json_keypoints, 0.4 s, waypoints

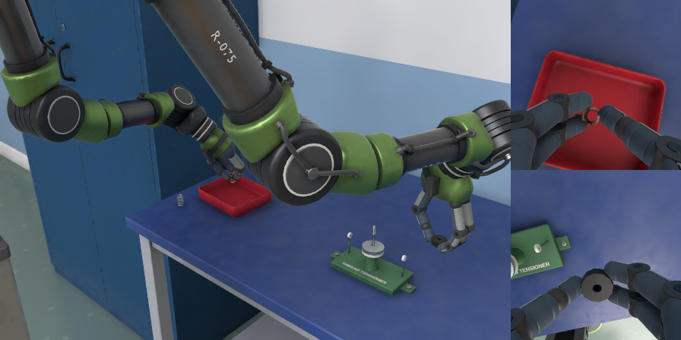R 589 -295 148, 0 0 -100, -6 -100 0, 17, tips 0 -18 145, 12 16 146, -12 16 146. L 579 278 76, 48 10 -87, 21 -98 0, 7, tips 0 11 146, 12 -12 146, -12 -14 147. Base. Camera -198 -751 708, 57 69 -44, 76 -65 -3
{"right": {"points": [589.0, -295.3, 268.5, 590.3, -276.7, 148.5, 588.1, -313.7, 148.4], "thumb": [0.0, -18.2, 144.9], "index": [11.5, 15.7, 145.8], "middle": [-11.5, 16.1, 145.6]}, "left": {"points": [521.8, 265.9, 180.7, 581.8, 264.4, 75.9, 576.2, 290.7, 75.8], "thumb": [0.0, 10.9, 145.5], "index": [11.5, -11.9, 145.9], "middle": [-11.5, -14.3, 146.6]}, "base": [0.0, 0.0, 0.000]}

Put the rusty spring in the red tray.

{"right": {"points": [589.0, -295.5, 268.4, 589.9, -284.1, 148.4, 588.5, -306.5, 148.4], "thumb": [0.0, -7.5, 141.1], "index": [11.5, 7.7, 142.9], "middle": [-11.5, 7.9, 142.6]}, "left": {"points": [519.7, 266.5, 143.2, 578.9, 268.4, 38.4, 574.8, 287.9, 38.3], "thumb": [0.0, 7.7, 144.1], "index": [11.5, -10.6, 145.3], "middle": [-11.5, -10.2, 145.2]}, "base": [0.1, -0.1, 0.000]}
